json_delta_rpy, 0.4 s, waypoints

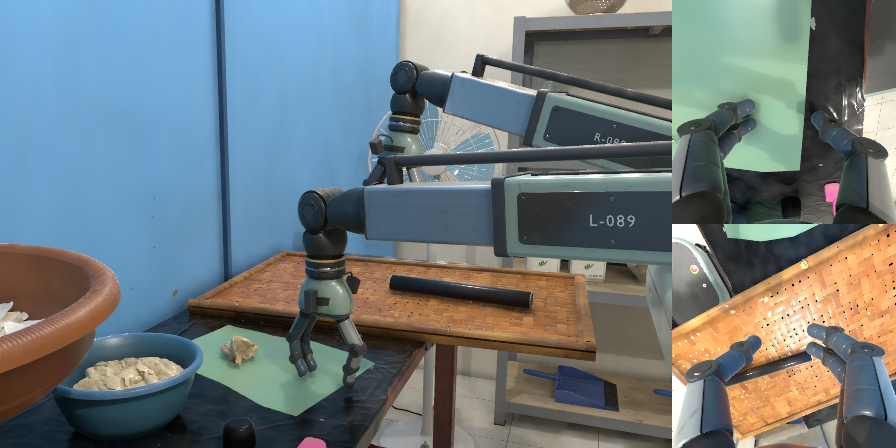R 586 -339 218, 11 9 -99, 94 -34 7, 50, tips 0 -34 145, 12 33 146, -12 33 146. L 596 -36 21, -2 1 -100, -96 28 2, 62, tips 0 40 146, 12 -39 146, -12 -39 146. Camera 256 807 415, 35 -92 -18, -93 -36 0

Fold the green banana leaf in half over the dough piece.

{"right": {"position": {"x": 0.6, "y": 0.1, "z": -0.9}, "grip": 0.40, "thumb": {"thumb_x": 0.0, "thumb_y": -0.1, "thumb_z": -0.3}, "index": {"index_x": 0.0, "index_y": 0.4, "index_z": 0.1}, "middle": {"middle_x": 0.0, "middle_y": 0.4, "middle_z": 0.1}}, "left": {"position": {"x": -0.2, "y": 0.2, "z": -3.6}, "rotation": {"roll": 0.0, "pitch": 0.0, "yaw": 0.5}, "thumb": {"thumb_x": 0.0, "thumb_y": -0.2, "thumb_z": 0.0}, "index": {"index_x": 0.0, "index_y": -0.3, "index_z": 0.0}, "middle": {"middle_x": 0.0, "middle_y": -0.3, "middle_z": 0.0}}}
